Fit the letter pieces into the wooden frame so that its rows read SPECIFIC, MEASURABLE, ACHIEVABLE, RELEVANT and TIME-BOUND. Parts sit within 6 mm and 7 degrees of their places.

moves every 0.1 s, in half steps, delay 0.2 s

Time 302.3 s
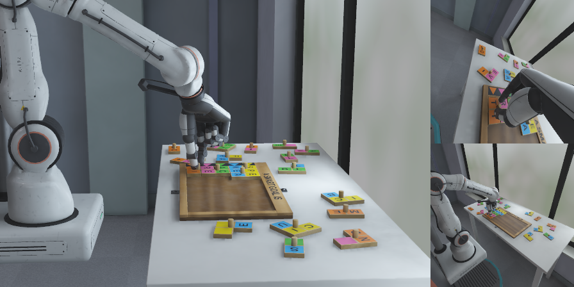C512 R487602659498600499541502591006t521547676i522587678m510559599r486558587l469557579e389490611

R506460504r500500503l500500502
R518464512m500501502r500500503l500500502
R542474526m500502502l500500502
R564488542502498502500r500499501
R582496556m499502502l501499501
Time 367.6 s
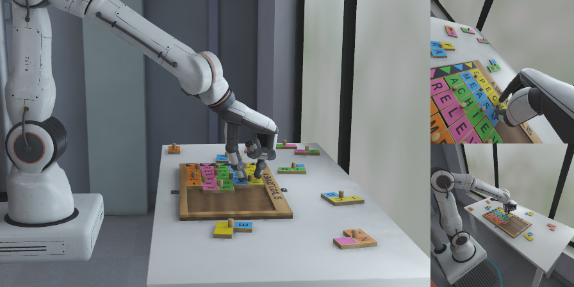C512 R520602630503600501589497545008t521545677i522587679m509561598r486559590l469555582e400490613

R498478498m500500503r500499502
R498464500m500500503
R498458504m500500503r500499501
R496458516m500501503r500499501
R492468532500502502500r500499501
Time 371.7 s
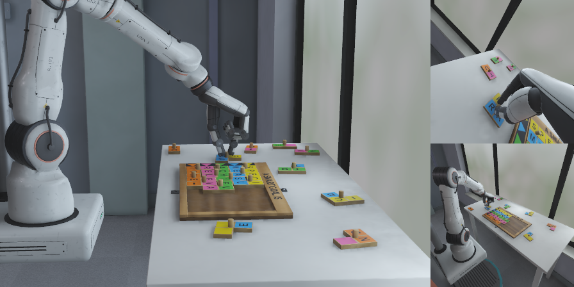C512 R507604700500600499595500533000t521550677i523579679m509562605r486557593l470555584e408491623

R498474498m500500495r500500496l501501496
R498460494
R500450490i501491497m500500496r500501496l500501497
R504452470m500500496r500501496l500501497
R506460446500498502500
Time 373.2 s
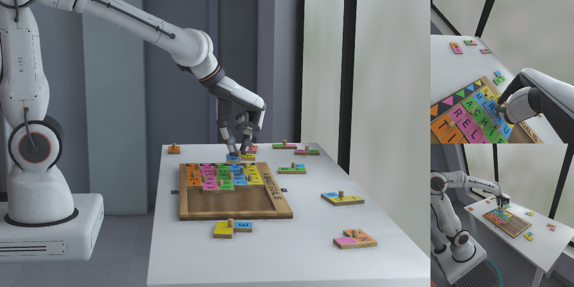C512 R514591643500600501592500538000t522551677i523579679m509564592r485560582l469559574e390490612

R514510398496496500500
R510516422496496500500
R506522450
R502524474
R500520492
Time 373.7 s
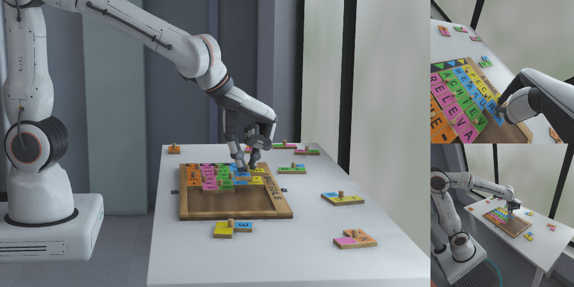C512 R518594615500600501591500542000t522551677i523579679m509564592r485560582l469559574e395490613

R500516500
R500510502
R500506500
hold
R498500500
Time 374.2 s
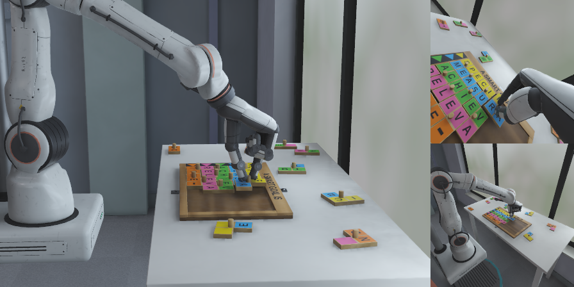C512 R519598614500600500591500542000t522551677i523579679m509564592r485560582l469559574e398490612

hold
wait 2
R500502500502496500500
R500504502504494498500
R500506500
R498506500
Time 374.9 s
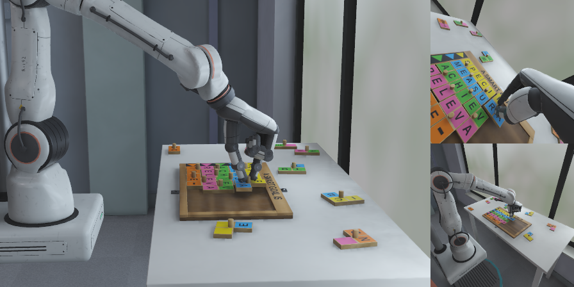C512 R518599614500600500590500543000t522551677i523579679m509564592r485560582l469559574e399490612

R496504502
R496502502
R496502502
R498504500
R500506500
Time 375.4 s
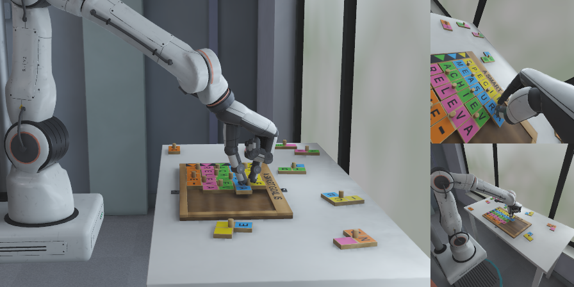C512 R518600614501600502590499544000t522551677i523579679m509564592r485560582l469559574e400490612

R500506500
R500504500
hold
R498500500
hold
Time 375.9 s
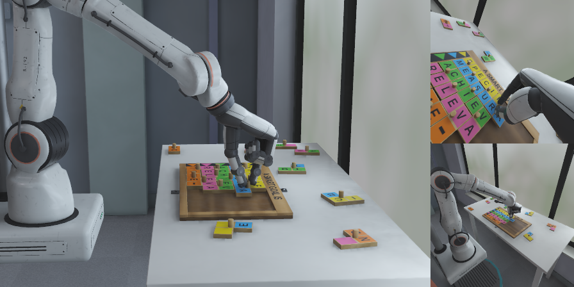C512 R518602614500600502590499544000t522551677i523579679m509564592r485560582l469559574e400490612

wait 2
Rt500504499i501496499
Rt501500500i500499500
Rt500499500i500501500
Rt500498500i500501500
Rt500498500i500502500
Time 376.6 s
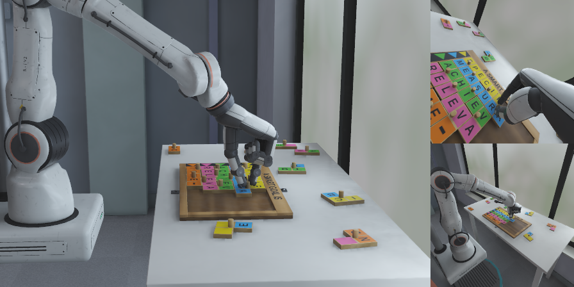C512 R518602615500600502590499544000t522551677i523579679m509564592r485560582l469559574e400490612

Rt500497500i500503500
Rt500494499i499508499m500500503r500498503l501498503
Rt500497499i499507499m500496506r500498506l501498505
Rm500497507r500499505l500499505
Rt500501500m499500504r500500503l500500504
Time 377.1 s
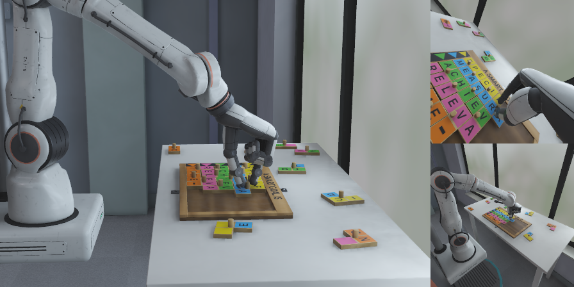C512 R518602615500600502590499544006t522546677i523583679m509564592r486559582l469558575e400490612

R500494500m499500503r500500503l500500504
R500486500i500499500m500500503l501500502
R498474500i500499500m500500503r500500503l501500502
R498462500m500500503r500500503l501500502
R504458508m500500503r500500503
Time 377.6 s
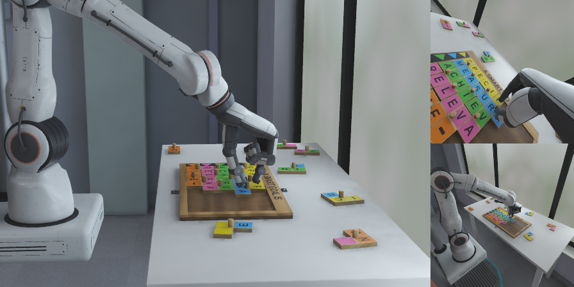C512 R518601615501600502590499544008t521545677i522588678m509561600r486558589l469557582e400490612

R510462522m500500503r500500503l500499501
R520476544m500501503l501499501
R530488568
R540496588
R546498602500502500500
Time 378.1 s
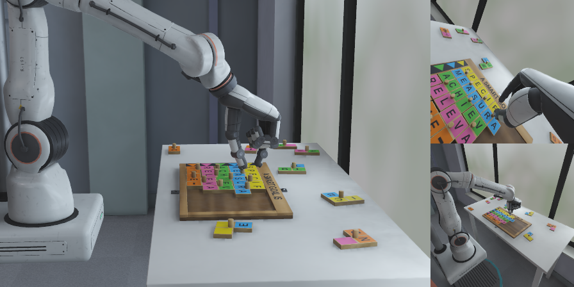C512 R521592620501600502590499544008t521545677i522587678m509561604r486557593l469556584e397490613

R550498608
R550498610
R550498612
R550498608502502498500
R550498608
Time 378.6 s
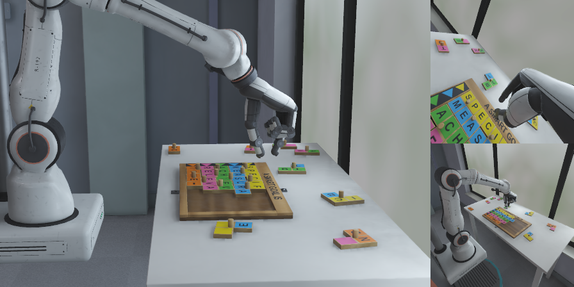C512 R533591647499600500590501543008t521545677i522587678m509562605r486558594l470556585e410491615

R550498612
R548498608500502498500
R550498606
R550498608
R550498610
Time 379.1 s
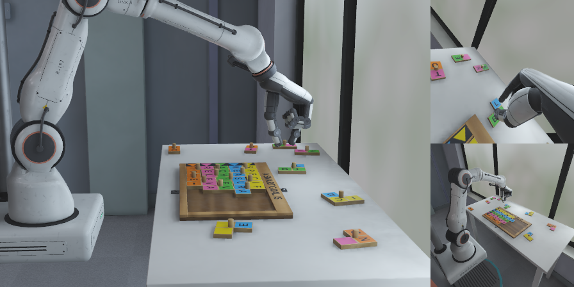C512 R547591677499600499591502542008t521545677i522587678m509562605r486558594l470556585e427496624

R550498610
R550502606502502498500
R544510592
R534518572
R524520552
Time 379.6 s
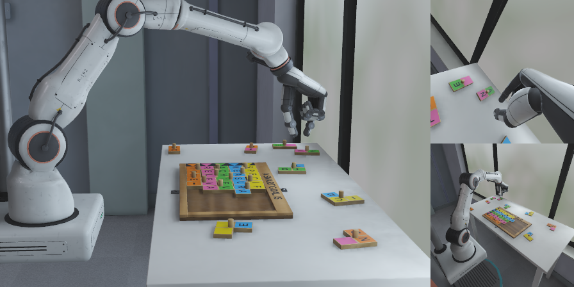C512 R561592706498600499591502541008t521545677i522587678m509562605r486558594l470556585e444509639

R514520528
R508516510
R502510500
hold
hold
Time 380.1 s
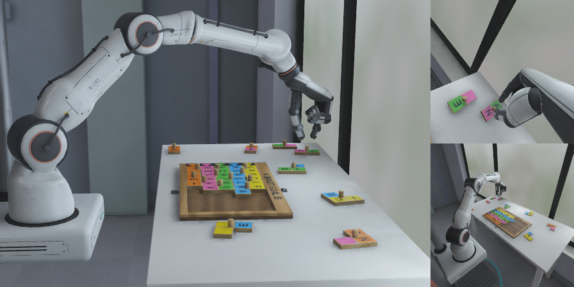C512 R567597719499600499591501541008t521545677i522587678m509562605r486558594l470556585e452519647

hold
hold
R498498496
hold
R500498496
hold
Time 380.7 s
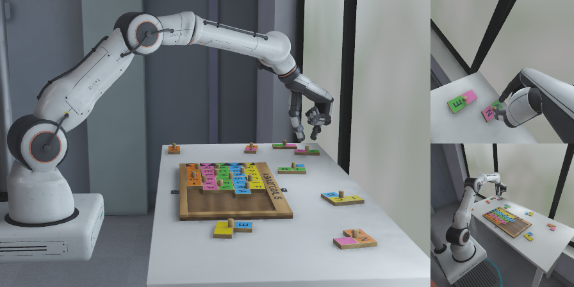C512 R567598719499600500591501541008t521545677i522587678m509562605r486558594l470556585e452518647

hold
R498496498
R498498498
R496504498
R496514498
R496520500
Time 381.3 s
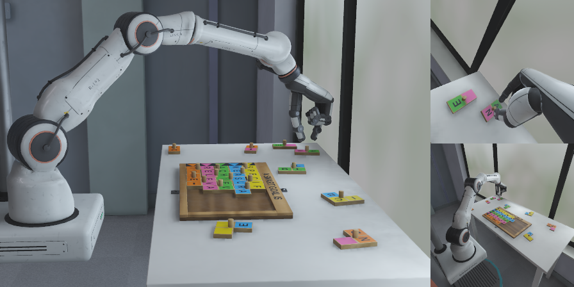C512 R568598719500600500591501541008t521545677i522587678m509562605r486558594l470556585e452518647

R498524498
R498518498500502498500
R498510498t500502500i500498500
R498502500t500505500i500495500
hold
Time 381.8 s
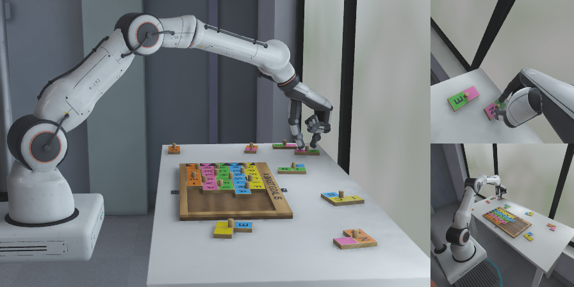C512 R567604719500600500592500540008t521545677i522587678m509562605r486558594l470556585e452519647

Rt500504500i501495500
Rt500504500i501495500
Rt500504500i501495500
Rt499500500i500499500
Rt500503498i500496498m500500499r500500499l500500499
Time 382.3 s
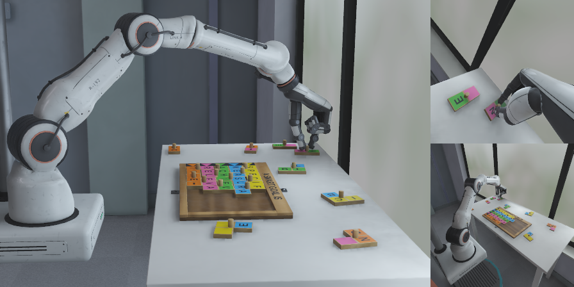C512 R567604719500600500592500540000t522551677i523581679m509562605r486558594l470556585e452519647

R498496498t500506498i500494498m500499495r500500496l500500496
R498486498i501494498l501500496
R498472496m500500495r500500496l501501496
R498458496m500500495r500500496l501501496
R494450492t501506498r500500496
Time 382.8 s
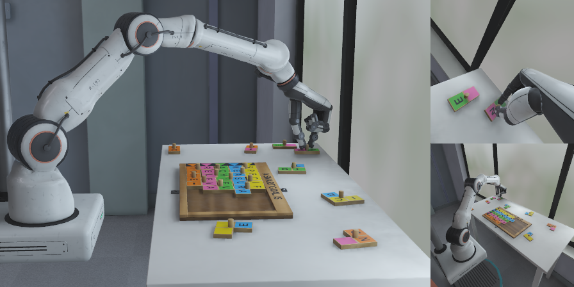C512 R567603719500600500592500540000t521552676i523579678m509561601r486557590l470556581e452519647

R486450476500498500500m500500496r500501496l500501497
R474458456m500500496r500501496l500501497
R460476434500498502500
R450490416500496502500m500501497r499501497l500501498
R444496404
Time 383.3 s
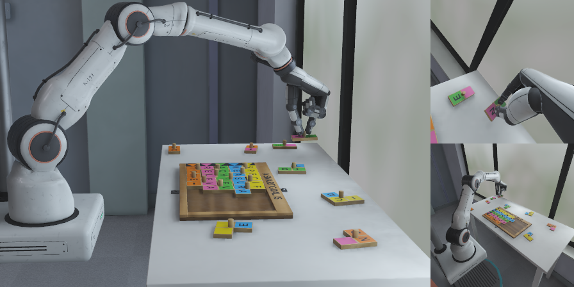C512 R563592712501600500591500541000t521552676i523579678m509562595r486558584l470558576e447513643

R440498396500496502500
R438498394498496502500m500501499r500502499
R440500396498496502500
R438500394498496502500
R438500396498496502500
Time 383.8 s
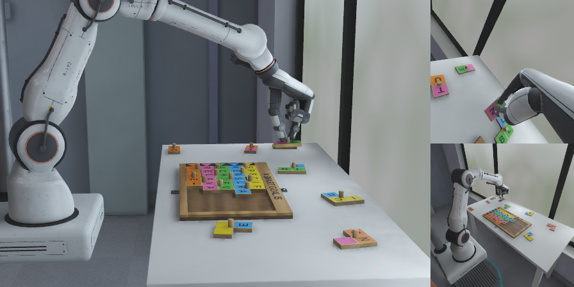C512 R548591686501600500590499544000t521552676i523579678m509563592r486560582l469559574e430498628

R438498396
R440498396498496504500
R440500394
R440500396498496502500
R438498396500496502500
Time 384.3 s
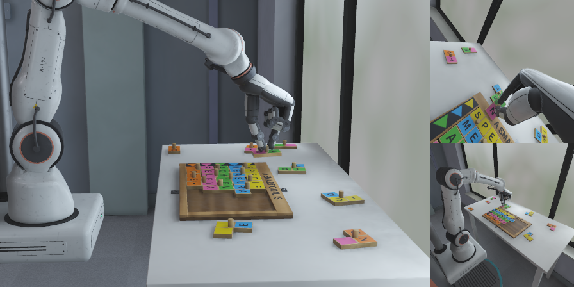C512 R531591658501600500588499547000t521552676i523579678m509564592r486560582l469558574e410491616

R438498396498496504500
R440500396498496504500
R440500396498496504500
R440502394498496502500
R444504400498496502500
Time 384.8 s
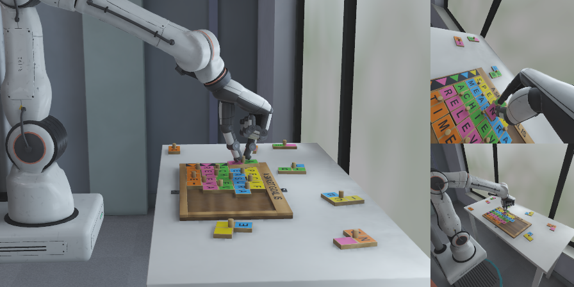C512 R514591630501600501587499550000t521552676i523579678m509564592r486560582l469558574e392490613

R452510416498496504500
R464516436
R478522458
R490522480498498504500
R496520492t502506499
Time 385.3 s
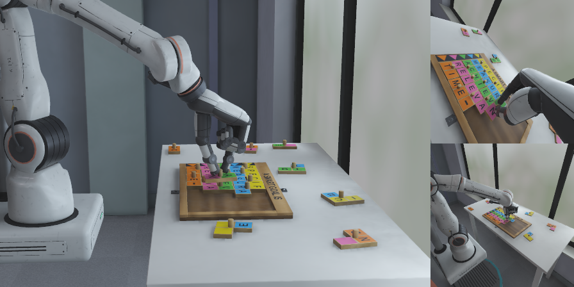C512 R501594608501600501586499552000t521552676i523579678m509564592r486560582l469558574e384491617

R500516496
R502512498498500500500
R500506500
hold
hold
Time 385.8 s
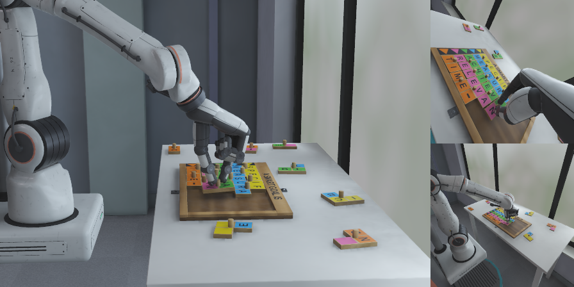C512 R501598606499600500585500553000t522551677i523579678m509564592r486560582l469558574e387491616

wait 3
R500500500
R500500502
R500500502
hold
hold
R500500500498502504500
R504502502492506510500
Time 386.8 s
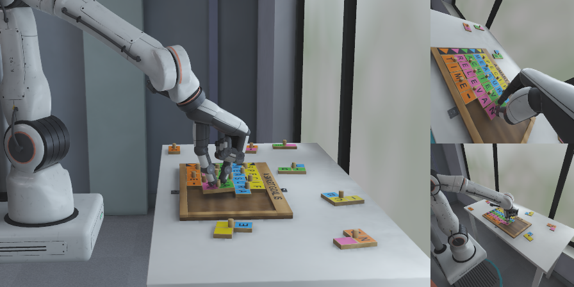C512 R501599606500600500585501553000t522551677i523579678m509564592r486560582l469558574e387491616

R504502504492506512500
R502502502
R500504500
R500506500
R500506500
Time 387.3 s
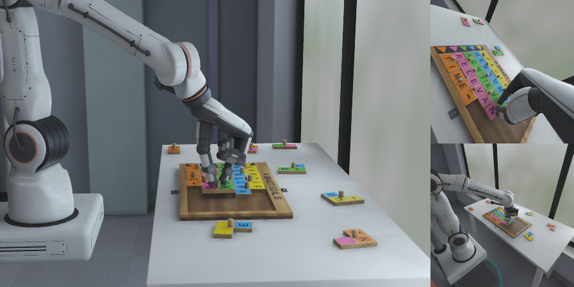C512 R501599607493600496586508550000t522551677i523579678m509564592r486560582l469558574e389490615

R502504502
R502504504
R500504502
R500504500
R500504500
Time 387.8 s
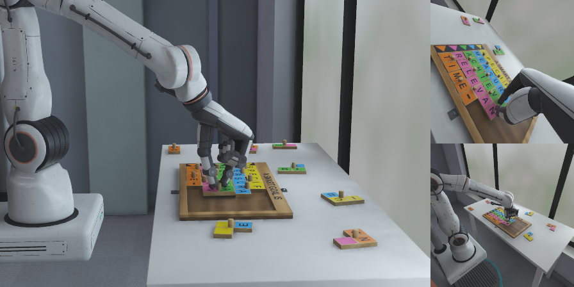C512 R501601607493600496586508550000t522551677i523579678m509564592r486560582l469558574e390490615

R500504500
R500502500
R500502498
hold
hold
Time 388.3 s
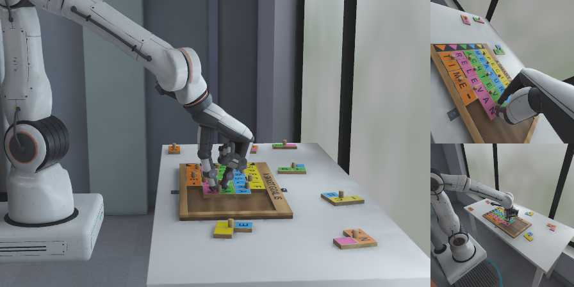C512 R502602607493600496586508550000t522551677i523579678m509564592r486560582l469558574e390490614

hold
Rt500503499i500498499
Rt500501500i500499500
Rt500499500i500501500
Rt500498500i500502500
Rt500497500i500502500
Rt500497500i499503500
Rt500496500i499505500m500500503r500498503l501498503
Ri499505500m500502505r500497505l500498505
Rm500498509r500497506l500499505
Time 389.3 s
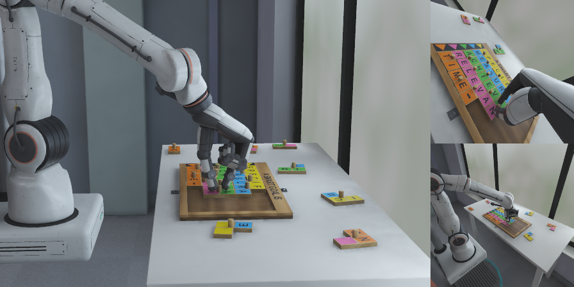C512 R502602607493600496586508550004t522548677i523582678m509564592r486560582l469558574e390490614

Rm499499506r500497505l500500504
R500494500r500498504l500501504
R500484500m499500503r500500503l501500502
R498472502m500500503r500500503l501500502
R498462502m500500503r500501502
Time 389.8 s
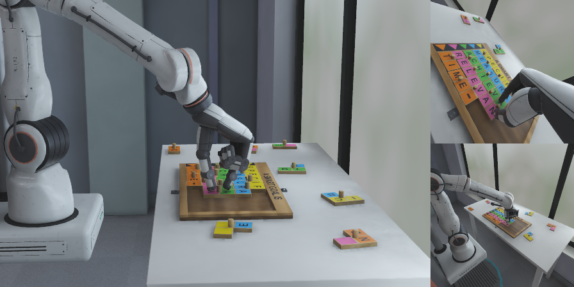C512 R502602607493600496586508550008t522546677i522587678m509563601r486556589l469557581e390490614

R496460510m500500502r500501502l500499501
R492464524500496500500m500499502r500501502l500499501
R486474550500492500500
R476488578500488500500l501499501
R470496602502486498500
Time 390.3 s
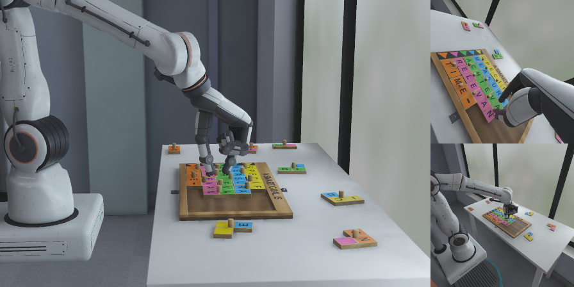C512 R501593610494600496586508551008t522545677i522587678m509562604r486557593l469556583e385491616

R464500616502484498500
R462500622504482498500
R462500626504482500500
R464500624504482500500
R462500626506482498500
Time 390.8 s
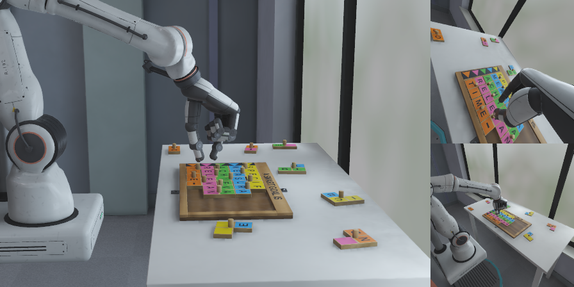C512 R493591637496600494578507562008t522545677i522587678m509562605r486557594l470555584e375493612

R462500624506482498500
R462500628506482500500
R464500624506482500500
R462500626508482498500
R462498624508482498500
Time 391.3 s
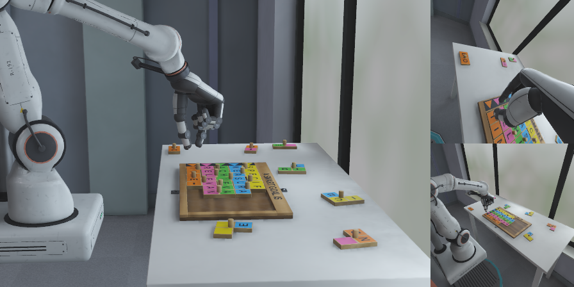C512 R483591671498600494567506574008t522545677i522587678m509562605r486557594l470555584e378492604

R462498624506482500500
R462500624506482500500
R464506622506482500500
R468512610506484500500
R474518590506488500500
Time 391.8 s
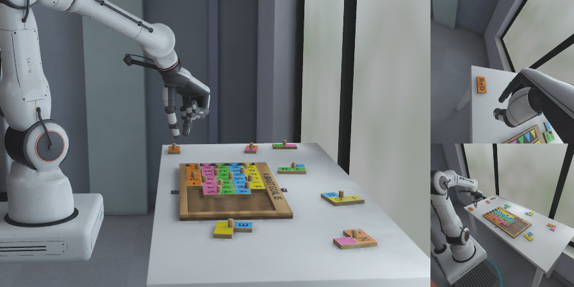C512 R474591705500600496553504585008t522545677i522587678m509562605r486557594l470555584e392490608

R480522562506492500500
R490520532506496500500
R498516512
R500510502
R500506500
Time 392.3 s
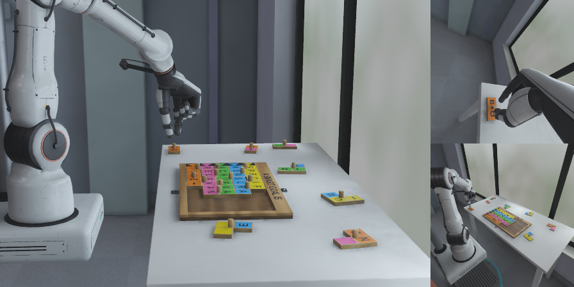C512 R467596726501600498544502590008t522545677i522587678m509562605r486557594l470555584e401490619

hold
hold
hold
R500506498500498502500
R502514496
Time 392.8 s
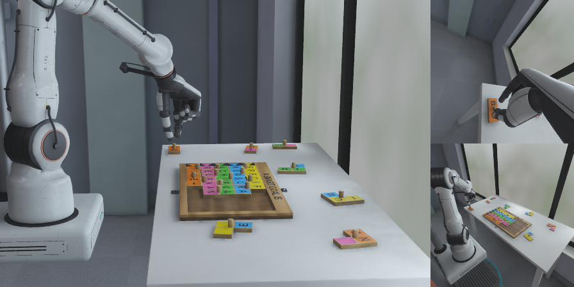C512 R467598727500600499544501590008t522545677i522587678m509562605r486557594l470555584e401490619

R502522496
R500524498502500500500
R500520498
R500512498t499503500i500497500
R500504498t499506500i500495500
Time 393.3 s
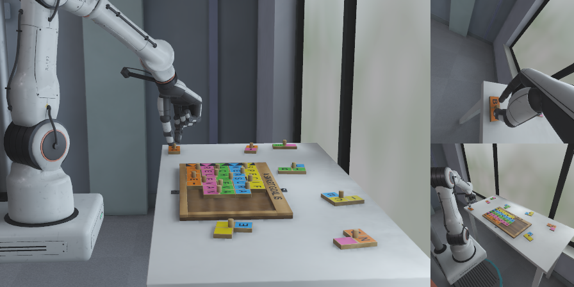C512 R468602727499600499544501590008t522545677i522587678m509562605r486557594l470555584e403491621

Ri500495500
Rt500505500i500495500
Rt500505500i500495500
Rt500502500i500497500
Rt501504498i501496498m500500499r500501499
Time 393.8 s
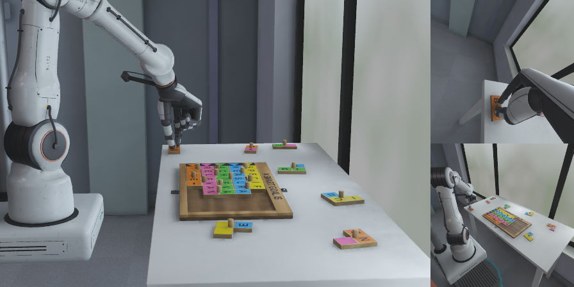C512 R468604727499600500544501590000t521551677i522582678m509562605r486557594l470555584e403491622

Rt501506497i501494497m500500496r500500496l500501497
R500498498m500499495l501501496
R500488498t500508498i501493498m500500495r500500496
R500474498m500500495r500500496l501501496
R500460496m500500496r500500496
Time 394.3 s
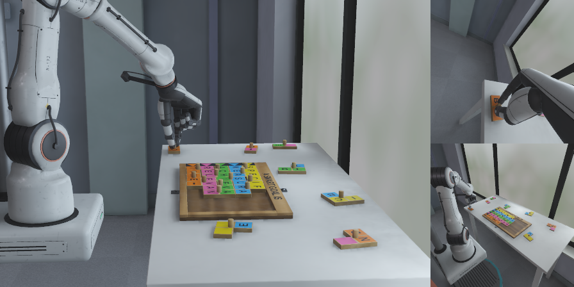C512 R468604727499600500544501590000t521552676i523580678m509562602r486557591l470556582e403491622

R500450492m500500496r500501496l500501497
R502452474t501507498m500500496r500501496l500501497
R506460452
R512476424m500501496r499501497l500501497
R516490402
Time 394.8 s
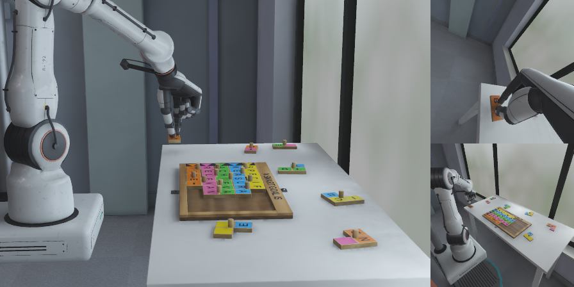C512 R468594724500600500544500590000t521553676i523580678m509562596r486558585l470558577e399490617

R518498388
R520500382r500502499
R520502378
R520502380
R522502380
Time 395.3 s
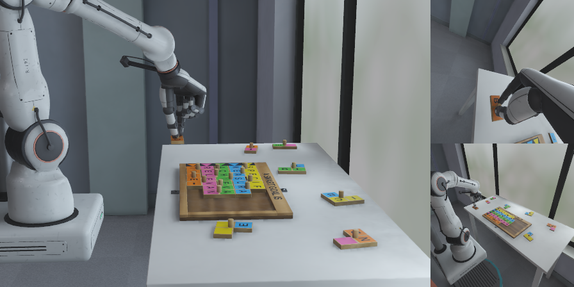C512 R472591699500600501544499590000t521552676i523580678m509563592r486559582l469559574e387491605

R522500380
R520500380
R520502380
R522502380
R522502378
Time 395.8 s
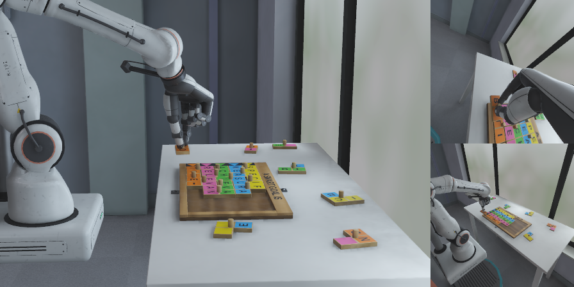C512 R477591666500600502544498590000t521552676i523580678m509563592r486560582l469559574e374493606

R522502376
R520502380
R520502382494500502500
R520504384
R516512404
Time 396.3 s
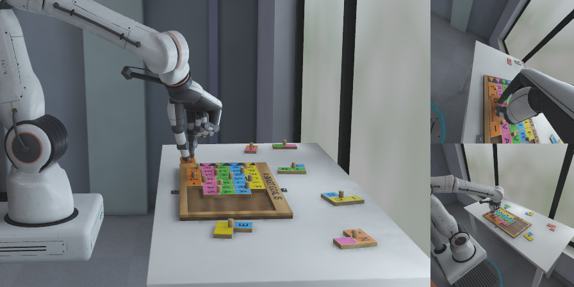C512 R483591634500600502544498590000t521552676i523580678m509563592r486560582l469559574e377492616

R514518424
R510522452
R504524474
R502522490
R500518498
